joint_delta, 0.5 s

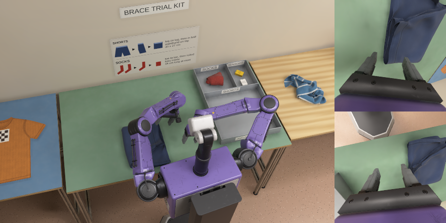R joints 126 49 65 136 89 74 -115, 341 -81 132, 3 24 -97, 11 96 24, 59. L joints 116 -6 55 70 -30 -105 90, 524 8 102, 4 37 -93, 9 92 37, 71. Torso joints 674. Base. Camera -582 402 1770, 56 -21 -80, -34 -94 1

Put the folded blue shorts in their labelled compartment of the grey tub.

L473567543503460556444504 B500500500
